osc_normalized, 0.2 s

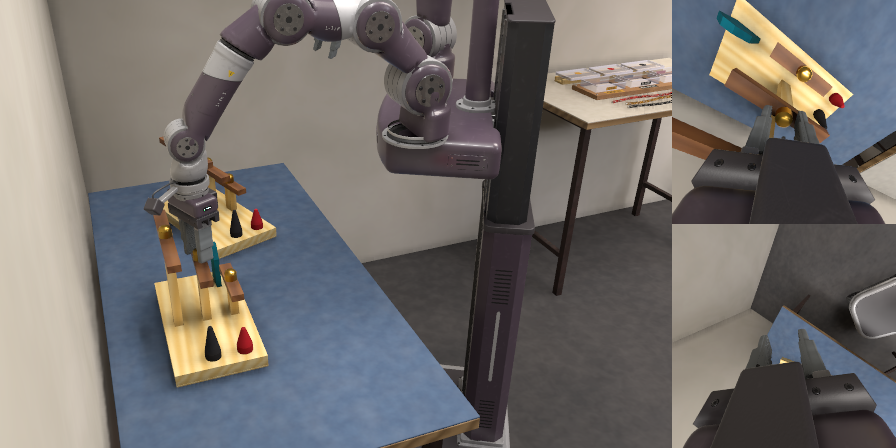R 353 -396 364, 28 -20 -94, -89 31 -33, 40. L 448 413 182, 0 0 -100, -82 58 0, 35. Base. Camera -8 1460 845, 16 -86 -48, -98 -17 -1

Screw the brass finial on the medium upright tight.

[0.000, 0.000, 0.000, 0.000, 0.000, 0.000, 0.15, -0.001, 0.000, 0.013, 0.000, 0.000, 0.000, 0.26, 0.000, 0.000, 0.000]
